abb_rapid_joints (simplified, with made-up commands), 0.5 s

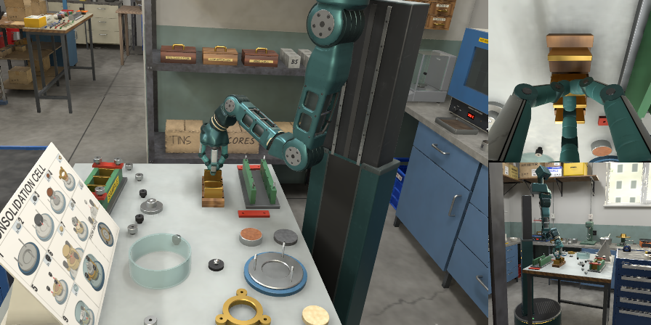R joints 86 1 111 12 -73 162, 129 -362 920, 0 0 -100, -38 92 0, 2, tips 0 -6 149, 6 3 150, -13 8 153. Torso joints 795. Base. Camera 935 611 1538, -63 -65 -42, -74 67 7
MoveAbsJ [85.9,0.8,110.6,12.4,-73.1,162.2], v10, fine, tool0;
g_MoveTo 1.7;
Set_thumb [0.0,-5.8,149.4];
Set_index [5.6,3.3,149.5];
Set_middle [-13.1,7.6,152.6];
Set_torso [794.5];
Set_base [0.0,0.0,0.0];

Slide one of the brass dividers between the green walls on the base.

MoveAbsJ [94.3,-0.5,128.8,17.3,-91.2,158.9], v200, fine, tool0;
g_MoveTo 34.1;
Set_thumb [0.0,17.7,132.2];
Set_index [-25.2,-14.7,120.6];
Set_middle [24.9,-14.5,118.6];
Set_base [-0.1,0.0,0.0];
